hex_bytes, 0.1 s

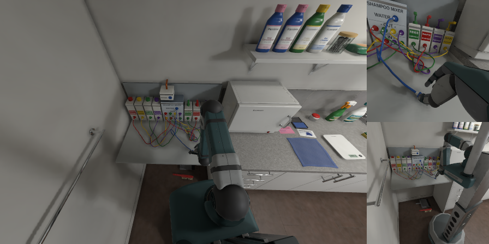R 88 899 479, -42 87 27, 48 -4 88, 12, tips 15 27 124, 15 66 125, 6 43 74. Base. Head -10 49. Camera 1790, 0 76 65, 100 0 0

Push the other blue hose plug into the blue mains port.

7E17EB84A8088017EEE03800800800800800800800800800800800800800800
